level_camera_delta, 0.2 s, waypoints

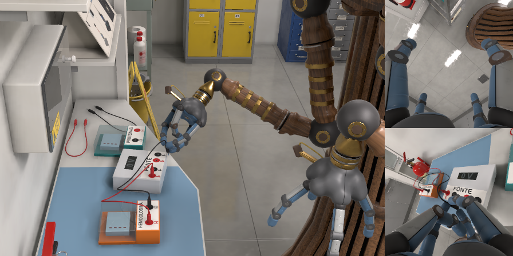R -50 988 1535, -56 55 -62, 37 84 40, 0, tips 0 34 122, 11 0 179, 0 42 178, -10 0 178. L 317 809 929, -10 99 3, 2 -2 100, 195, tips 0 110 179, 110 0 179, 0 -110 179, -110 0 179. Base. Camera 1127, 2 52 86, 100 -3 0

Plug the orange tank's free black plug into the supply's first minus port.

R500500500t500500498i487500492m500499500r512499493 L500500500500500500500 B500500500
